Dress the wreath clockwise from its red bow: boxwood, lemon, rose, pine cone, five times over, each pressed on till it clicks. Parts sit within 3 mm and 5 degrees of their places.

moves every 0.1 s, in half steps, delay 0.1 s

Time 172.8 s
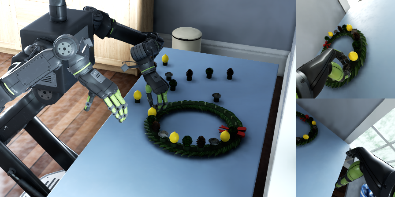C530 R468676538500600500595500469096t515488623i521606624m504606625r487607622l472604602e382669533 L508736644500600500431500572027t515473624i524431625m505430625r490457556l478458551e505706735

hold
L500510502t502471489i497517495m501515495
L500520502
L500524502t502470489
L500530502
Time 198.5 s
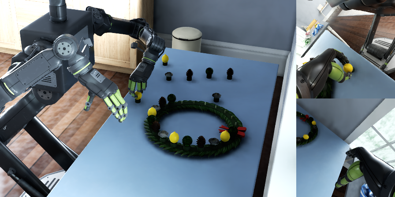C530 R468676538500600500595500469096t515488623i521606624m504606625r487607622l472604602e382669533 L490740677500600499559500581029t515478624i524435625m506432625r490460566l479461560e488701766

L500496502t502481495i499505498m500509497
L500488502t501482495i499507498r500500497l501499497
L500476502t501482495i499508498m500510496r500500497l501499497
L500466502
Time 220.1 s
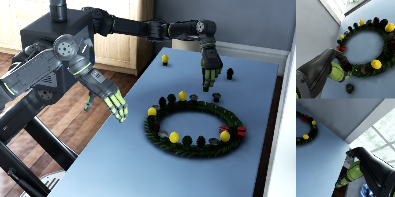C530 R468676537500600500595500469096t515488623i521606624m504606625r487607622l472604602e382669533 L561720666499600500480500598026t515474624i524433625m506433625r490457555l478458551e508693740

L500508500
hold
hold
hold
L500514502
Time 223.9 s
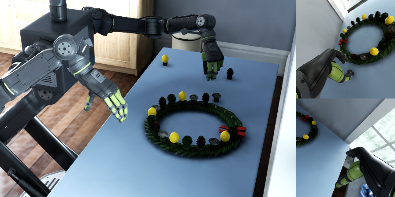C530 R468676538500600500595500469096t515488623i521606624m504606625r487607622l472604602e382669533 L565719685500600500473500596041t515482625i524425625m506425625r490459564l478461558e505692749

L521498616500490500500e472484550
L521498616500490500500r500501501e474486542
L519502616500492500500e478484536
L517506614500492500500l501500500
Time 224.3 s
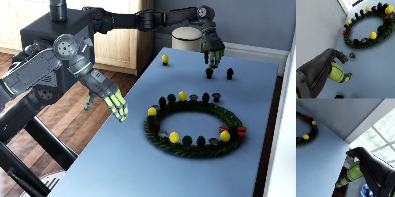C530 R468676538500600500595500469096t515488623i521606624m504606625r487607622l472604602e382668533 L569718711500600500465500594041t515482625i524425625m506425625r490460566l478461559e498689761

L517510604500490500500
L515516592500490500500
L511524572500492500500
L508530550502492500500
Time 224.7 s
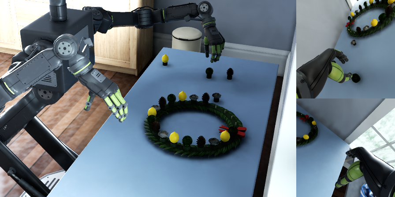C530 R468676538500600500595500469096t515488623i521606624m504606625r487607622l472604602e382668533 L573722733500600499459501591041t515482625i524425625m506425625r490460566l479461559e494687766

L506528528502494500500
L502520512500496498500
L500510504
L498502502
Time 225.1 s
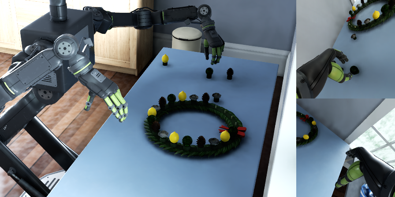C530 R468676538500600500595500469096t515488623i521606624m504606625r487607622l472604602e382668533 L574728739500600500455500589041t515482625i524425625m506425625r490460566l479461559e493689767

hold
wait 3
L498498498
hold
hold
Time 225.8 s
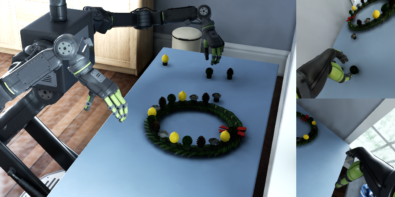C530 R468676538500600500595500469096t515488623i521606624m504606625r487607622l472604602e382669533 L574728739500600500455500589041t515482625i524425625m506425625r490460566l479461559e493689767

L500498500
hold
hold
L496516500
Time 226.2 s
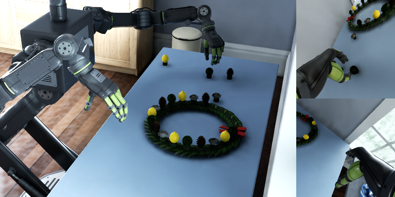C530 R468676538500600500595500469096t515488623i521606624m504606625r487607622l472604602e382669533 L574728739500600500455500589041t515482625i524425625m506425625r490460566l479461559e493689767

L496534502t500498500i500501500
L496548502t500493499i500503500m500503500
L498550500t500494500i500505500m500505500
L498538500t500495500i500505500m500505500
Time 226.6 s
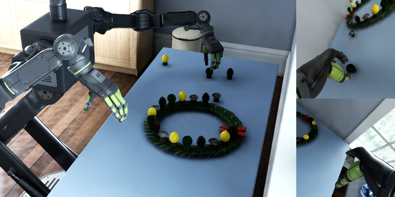C530 R468676538500600500595500469096t515488623i521606624m504606625r487607622l472604602e382668533 L573736739500600500455500589036t515478624i524427625m506426625r490460566l479461559e492691767

L498522500t500496500i500505500m500505500
L498508500t500499500i500503500m500505500
Lt500493498i500503499m500503499
Lt501482495i499507498m500507497r500499498l500500498
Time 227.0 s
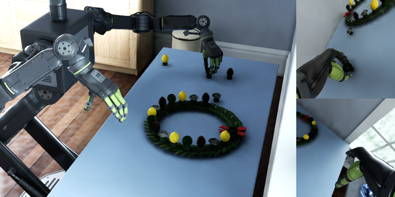C530 R468676538500600500595500469096t515488623i521606624m504606625r487607622l472604602e382668533 L573741739501600500455500590031t515476625i524431626m506431626r490460566l479461559e492694767

Lt502472490i498512496m500511495r500500497
Lt503471490i498513496m500513495l501500497
Li498514496r500500497
L498488500r500500497l501500498
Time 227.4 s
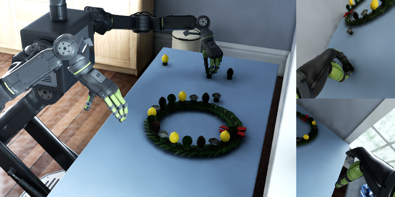C530 R468676538500600500595500469096t515488623i521606624m504606625r487607622l472604602e382669533 L573741739500600500455500590027t515473624i524431625m506431625r490460563l479460557e492694766

L498474500l500500498
L500464500r500500497l500500498
L498462500
L498474500r500499497l500499498
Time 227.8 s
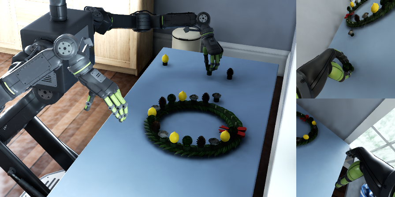C530 R468676538500600500595500469096t515488623i521606624m504606625r487607622l472604602e382669533 L573735739500600500455500589027t516473624i524431625m506431625r490460560l479460554e492692767

L498490500
hold
Lr499499498l500499498
L500494500
L498474498500504500500
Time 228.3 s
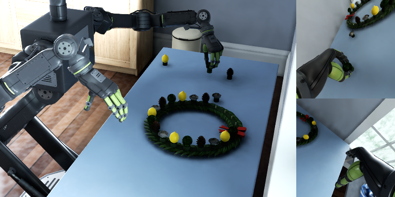C530 R468676538500600500595500469096t515488623i521606624m504606625r487607622l472604602e382669533 L573733739500600500455500589027t516473624i524431625m506431625r490459557l479459552e492691767

L498454492500506500500r500498499
L496438474500510500500
L496432452500512500500e520476486
L497442420502512500500
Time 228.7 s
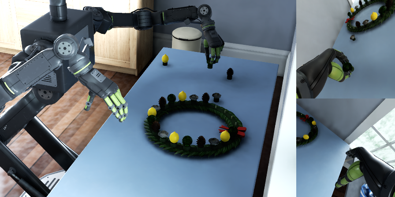C530 R468676538500600500595500469096t515488623i521606624m504606625r487607622l472604602e382669533 L573725736500600500460501591027t516473624i524431625m506431625r490457556l478459551e494689766

L495460394502512500500
L495480380500512500500
L495492378500510500500
L495496378500510500500
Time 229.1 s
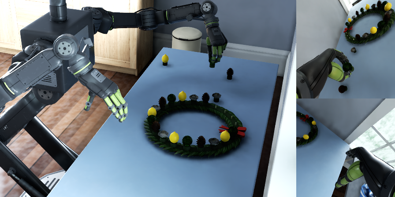C530 R468676538500600500595500469096t515488623i521606624m504606625r487607622l472604602e382669533 L573716714500600500468500595027t516473624i524431625m506431625r490457556l478459551e500687759

L495498378498512500500
L495496376498512500500e532500434
L495498380500510500500
L495500388500510500500
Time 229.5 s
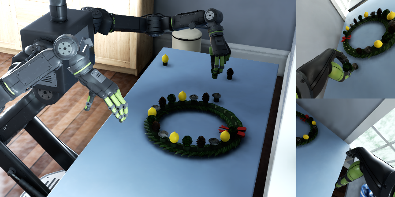C530 R468676538500600500595500469096t515488623i521606624m504606625r487607622l472604602e382669533 L572716687500600500476500597027t516473624i524431625m506431625r490457556l478459551e508688745

L495506400500512500500
L497512422498512498500
L498518442498510498500
L498520466498506500500
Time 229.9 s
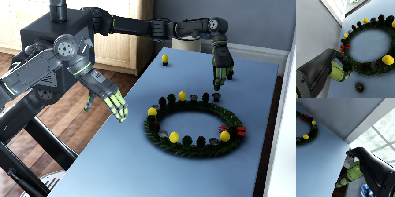C530 R468676537500600500595500469096t515488623i521606624m504606625r487607622l472604602e382668533 L572718664500600500485500599027t516473624i524431625m506431625r490457556l478459551e513688730

L498518484500504500500
L498512498
hold
hold
